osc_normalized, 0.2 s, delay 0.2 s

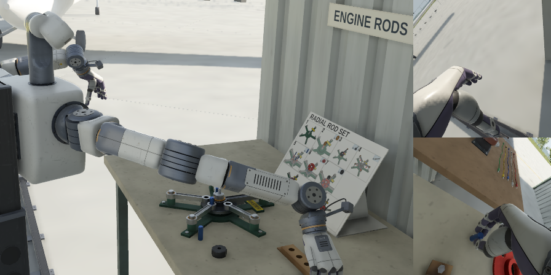R 353 -859 41, 0 0 -100, -40 -92 0, 10, tips 15 33 124, 23 58 125, 6 58 125, -10 40 66, -22 39 60. L 470 451 202, 0 0 -100, -91 -42 0, 96, tips 15 12 123, 21 -106 124, 4 -106 125, -13 -107 122, -28 -104 102. Base. Camera -608 -1533 796, 61 72 -32, 77 -64 3

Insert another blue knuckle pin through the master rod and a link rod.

[0.000, 0.000, 0.045, 0.000, 0.000, 0.000, 1.00, 0.006, 0.069, -0.011, 0.001, 0.012, -0.005, 0.000, -0.030, -0.005, 0.002, 0.001, -0.008, 0.005, 0.006, -0.013, 0.000, 0.000, 0.000, 0.000, 0.000, 0.000, -1.00, 0.000, 0.000, 0.000, 0.000, 0.000, 0.000, 0.000, 0.000, 0.000, 0.000, 0.000, 0.000, 0.000, 0.000, 0.000, 0.000, 0.000, 0.000]
